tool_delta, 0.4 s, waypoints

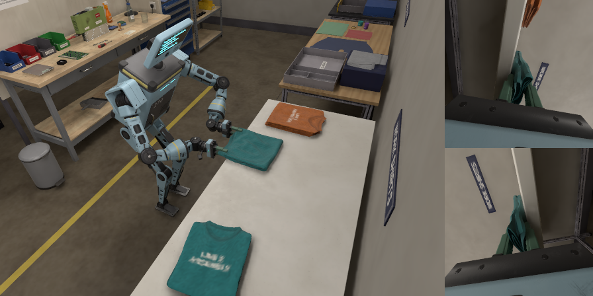R -22 1194 1389, 89 -1 -45, 1 100 0, 22. L 76 1193 1588, 90 -1 -43, 0 -100 2, 23. Base. Camera 2013, -2 64 77, 100 3 0

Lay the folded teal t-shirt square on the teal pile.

R500507500500500500483 L500493500500500500483 B500500500
